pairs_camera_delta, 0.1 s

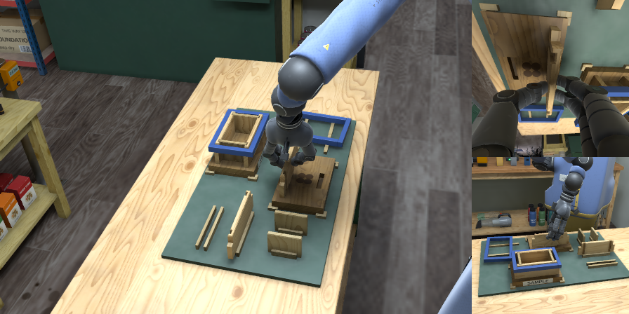R 137 6 1411, 9 50 86, -96 -18 20, 6, tips 0 -13 176, 15 14 178, -15 15 177. Base. Camera 993, -7 -78 -62

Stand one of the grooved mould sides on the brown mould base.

position x=+0 y=+4 z=+3 grip=-6 thumb thumb_x=+0 thumb_y=+25 thumb_z=-13 index index_x=+0 index_y=-20 index_z=-9 middle middle_x=+0 middle_y=-21 middle_z=-9 | base forward=+0 left=+0 turn_left=+0.0
